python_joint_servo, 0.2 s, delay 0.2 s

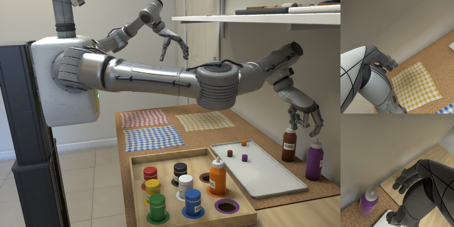R joints 71 49 -55 68 -137 95 -79, 778 -333 196, 15 6 -99, 32 -95 -1, 48, tips 13 19 134, 26 83 135, 7 83 135, -11 43 72. L joints 55 79 -19 121 -103 95 -131, 513 291 373, 0 0 -100, -100 0 0, 104, tips 9 10 133, 25 -112 135, 7 -113 135, -11 -113 131. Torso joints 733. Base. Camera 135 -1095 568, 23 92 -32, 97 -26 -4
right.servo_j([1.241, 0.859, -0.959, 1.188, -2.399, 1.666, -1.375])
right.gripper.move(0.048)
right.move_thumb(0.013, 0.019, 0.134)
right.move_index(0.026, 0.083, 0.135)
right.move_middle(0.007, 0.083, 0.135)
right.move_ring(-0.011, 0.043, 0.072)
left.servo_j([0.961, 1.377, -0.333, 2.108, -1.796, 1.656, -2.284])
left.gripper.move(0.104)
left.move_thumb(0.009, 0.010, 0.133)
left.move_index(0.025, -0.112, 0.135)
left.move_middle(0.007, -0.113, 0.135)
left.move_ring(-0.011, -0.113, 0.131)
torso.move(0.733)
base.move(0.000, 0.000, 0.000)

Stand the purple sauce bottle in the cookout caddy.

right.servo_j([1.302, 0.732, -0.972, 0.892, -2.442, 1.540, -1.480])
right.move_thumb(0.013, 0.018, 0.134)
left.servo_j([0.961, 1.377, -0.332, 2.109, -1.795, 1.656, -2.283])
